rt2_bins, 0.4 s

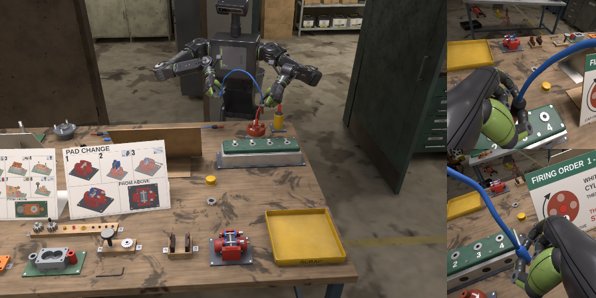R 491 21 268, 24 70 -68, 94 -33 -2, 4, tips 18 34 106, 18 61 107, 6 45 63, -10 43 56, -22 42 50. L 604 238 300, 16 -66 -73, -97 -22 -1, 6, tips 18 -33 106, 18 -64 107, 6 -45 63, -10 -43 56, -22 -42 51. Base. Camera 2204 424 1106, -81 -19 -55, -22 98 0

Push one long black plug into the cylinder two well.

0 112 174 93 111 133 112 254 128 128 128 128 127 127 128 128 128 128 128 128 128 128 128 125 185 90 138 131 138 255 128 128 128 128 128 128 128 128 128 128 128 128 128 128 128 128 128 128
